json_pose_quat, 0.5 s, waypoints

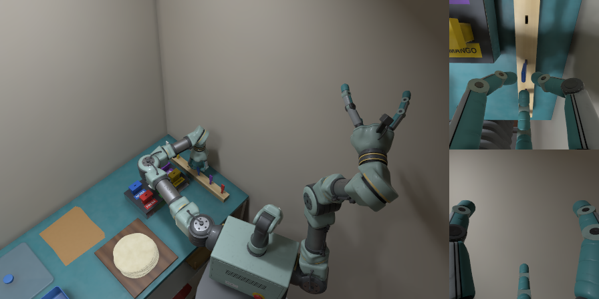R 229 -145 982, 96 21 18, 27 -86 -44, 142, tips 0 -82 147, 71 41 147, -71 41 147. L 472 420 119, 0 0 -100, 98 18 0, 25, tips 0 21 147, 18 -10 147, -18 -10 147. Base. Camera -511 -8 1533, 62 19 -76, 37 -93 7
{"right": {"position": [0.229, -0.145, 0.982], "rotation": [0.257, -0.636, 0.078, -0.724], "gripper": 0.142, "thumb": [0.000, -0.082, 0.147], "index": [0.071, 0.041, 0.147], "middle": [-0.071, 0.041, 0.147]}, "left": {"position": [0.472, 0.420, 0.119], "rotation": [0.001, -0.641, -0.767, 0.001], "gripper": 0.025, "thumb": [0.000, 0.021, 0.147], "index": [0.018, -0.010, 0.147], "middle": [-0.018, -0.010, 0.147]}, "base": [0.000, 0.000, 0.000]}

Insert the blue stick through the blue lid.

{"left": {"position": [0.472, 0.419, 0.093], "rotation": [0.000, -0.641, -0.767, 0.001], "gripper": 0.011, "thumb": [0.000, 0.013, 0.147], "index": [0.011, -0.006, 0.147], "middle": [-0.011, -0.006, 0.147]}}
